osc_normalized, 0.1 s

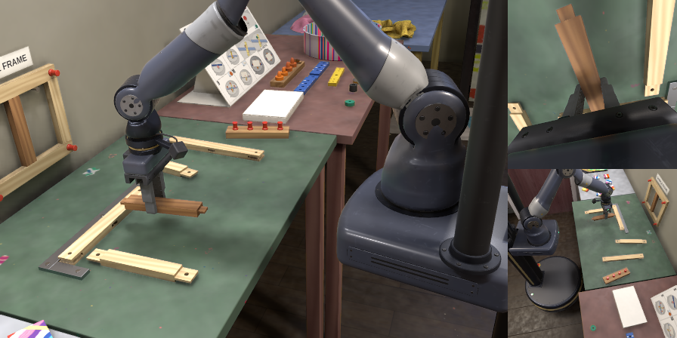R 525 220 64, 0 -1 -100, -25 97 -1, 30. Base. Camera -142 884 615, 48 -74 -47, -85 -52 -5

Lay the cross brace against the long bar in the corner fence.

[0.010, 0.040, -0.036, 0.003, 0.000, -0.035, 0.99, 0.000, 0.000, 0.000]
